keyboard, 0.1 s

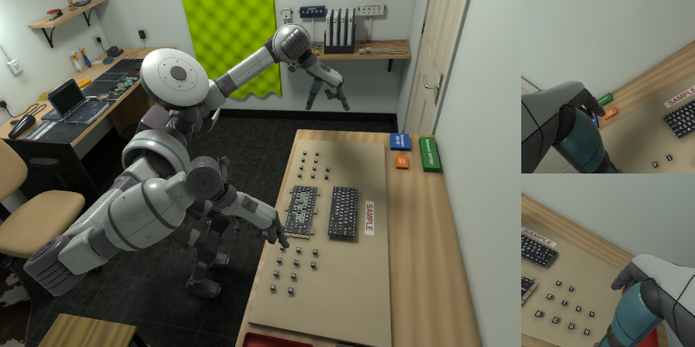R -81 736 588, -2 100 4, 94 3 -35, 83, tips 21 -14 152, 22 125 154, 9 54 93. L 175 656 1107, 0 100 0, -98 0 22, 83, tips 22 14 152, 22 -126 154, 8 -54 93. Camera 964, -7 65 76, 99 11 0

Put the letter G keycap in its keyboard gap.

R> d1 f10 w5 e1 L> x1
